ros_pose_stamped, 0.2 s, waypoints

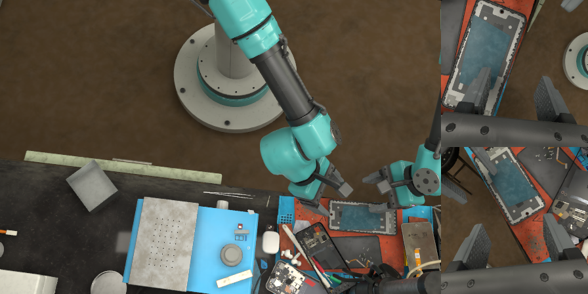R 733 179 833, 30 59 -76, 89 -46 0, 72. L 724 298 797, 9 -56 -82, -99 -10 -4, 60. Camera 969 -54 1838, -33 -1 -94, 0 100 0
right_pose: {position: {x: 0.7328, y: 0.1792, z: 0.8327}, orientation: {x: -0.799, y: -0.488, z: -0.297, w: 0.184}}
right_gripper: {position: 0.0720}
left_pose: {position: {x: 0.7240, y: 0.2978, z: 0.7970}, orientation: {x: 0.705, y: -0.643, z: 0.234, w: 0.187}}
left_gripper: {position: 0.0600}

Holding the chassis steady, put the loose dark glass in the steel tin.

right_pose: {position: {x: 0.7329, y: 0.1790, z: 0.8327}, orientation: {x: -0.800, y: -0.488, z: -0.297, w: 0.184}}
left_pose: {position: {x: 0.7244, y: 0.2958, z: 0.7889}, orientation: {x: 0.705, y: -0.643, z: 0.234, w: 0.186}}
